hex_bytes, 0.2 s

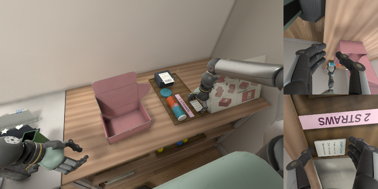R 365 676 516, 4 100 3, -33 -1 94, 95, tips 0 -57 145, 23 55 147, 0 55 147, -23 55 147. L -250 545 160, 45 86 22, -43 0 90, 26, tips 0 23 145, 23 -21 147, 0 -21 146, -23 -21 147. Base. Head -20 48. Camera 1573, 0 75 67, 100 0 0

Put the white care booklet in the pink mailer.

7FB7F886D8008008004B780083A8018007D58018007CF8018007DB801800800800800800800CB4800800800800800800800800800800800800800800800800800
